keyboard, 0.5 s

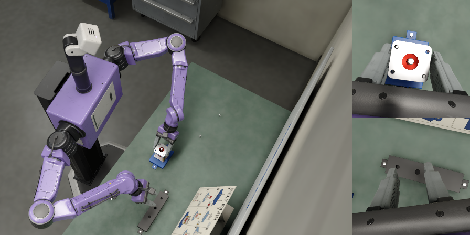R -45 1639 501, 53 85 -7, -13 0 -99, 41. L -11 1675 763, -30 82 -50, -85 0 52, 61. Base. Camera 1775, 3 87 49, 100 -4 0

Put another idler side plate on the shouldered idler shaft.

L> f3 w1 x10
